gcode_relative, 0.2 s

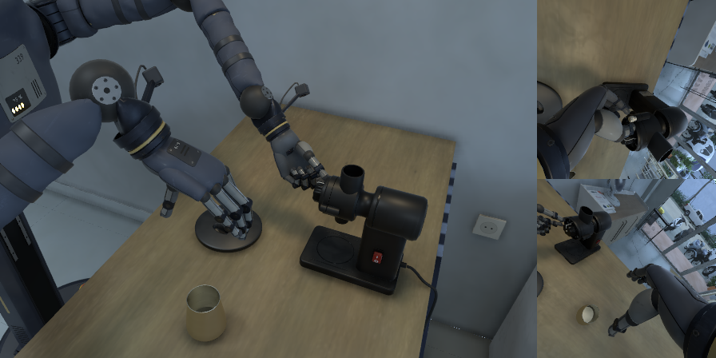R 568 -253 287, 0 0 -100, 100 0 0, 96, tips 15 -12 123, 21 106 124, 4 106 125, -13 107 122, -28 104 102. L 736 20 165, 69 -72 -9, -16 -28 95, 9, tips 13 -30 124, 15 -65 125, 7 -43 74, -10 -40 66, -21 -39 59. Base. Camera 730 -697 717, -12 78 -61, 99 17 1

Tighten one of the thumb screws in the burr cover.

T2 G91 G1 X0.5 Y0.2 Z-0.9 A-1.7 B1.8 C-1.7 S9.3
T2 M100 (thumb) 1.5 -0.9 -0.1
